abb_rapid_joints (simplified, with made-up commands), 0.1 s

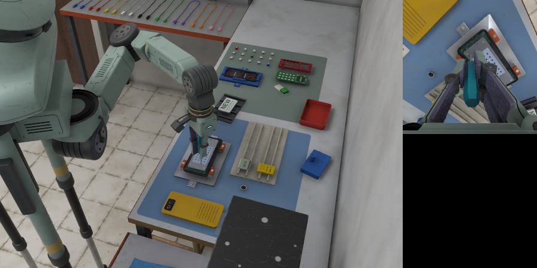R joints -69 100 69 134 68 98 91, 543 1 115, 0 0 -100, -36 93 0, 12. Torso joints 605. Base. Camera 402 -781 926, 13 72 -69, 98 -19 -1
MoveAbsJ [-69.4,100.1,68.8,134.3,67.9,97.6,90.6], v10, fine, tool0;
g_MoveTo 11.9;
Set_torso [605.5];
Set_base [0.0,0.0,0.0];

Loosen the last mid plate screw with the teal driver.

MoveAbsJ [-68.7,99.8,69.1,133.7,68.3,97.8,115.6], v30, fine, tool0;
g_MoveTo 0.3;
Set_base [-0.2,0.1,0.0];
